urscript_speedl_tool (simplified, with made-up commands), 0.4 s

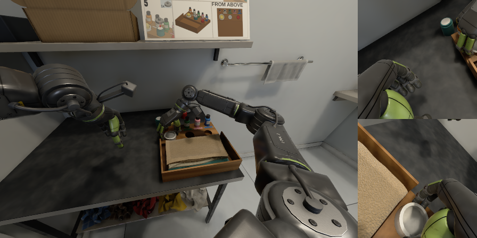R -44 402 428, -1 100 0, -93 -1 -36, 53, tips 15 11 124, 24 79 125, 6 79 125, -10 42 56, -22 42 51. L -192 284 285, 14 99 -10, 32 -14 -94, 46, tips 15 -16 124, 21 -77 125, 4 -78 125, -13 -78 122, -28 -80 109. Base. Head -33 35. Camera 444, 0 58 81, 100 0 0

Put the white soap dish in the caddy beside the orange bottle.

right: speedl(in_tool([0.000, 0.000, 0.000, 0.00, 0.00, 0.00]), a=5)
right: rq_move(79)
right: set_thumb([0.000, -0.048, 0.002])
right: set_index([0.003, 0.037, 0.001])
right: set_middle([0.000, 0.037, 0.003])
right: set_ring([0.000, -0.001, 0.004])
right: set_little([0.000, 0.000, 0.000])
left: speedl(in_tool([0.000, 0.000, 0.000, 0.00, 0.00, 0.00]), a=5)
left: rq_move(132)
left: set_thumb([0.000, 0.000, 0.000])
left: set_index([0.000, 0.000, 0.000])
left: set_middle([0.000, 0.000, 0.000])
left: set_ring([0.000, 0.000, 0.000])
left: set_little([0.000, 0.000, 0.000])
set_base([0.000, 0.000, 0.000])
set_head([0.00, 0.00])
